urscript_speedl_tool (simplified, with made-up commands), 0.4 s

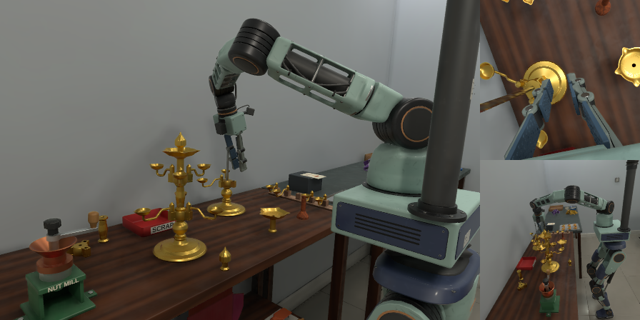R 3 224 1161, 22 95 23, 66 3 -75, 28. Base. Camera 413, 1 18 98, 100 -3 0

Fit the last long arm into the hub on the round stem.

speedl(in_tool([0.184, 0.030, 0.118, 0.00, -0.03, -0.07]), a=5)
rq_move(204)
set_base([0.000, 0.000, 0.000])
